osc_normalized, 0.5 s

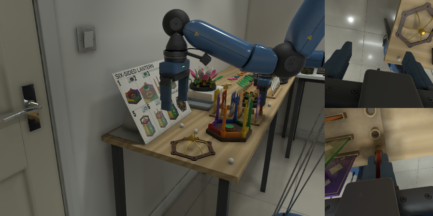R 336 -199 79, 0 0 -100, 1 -100 0, 11. L 482 417 235, 0 0 -100, 0 -100 0, 94. Base. Camera 126 1092 489, 48 -81 -34, -86 -51 0

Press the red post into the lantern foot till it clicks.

[0.019, 0.042, 0.471, 0.005, -0.018, 0.000, 1.00, 0.000, 0.000, 0.000, 0.000, 0.000, 0.000, -1.00, 0.000, 0.000, 0.000]
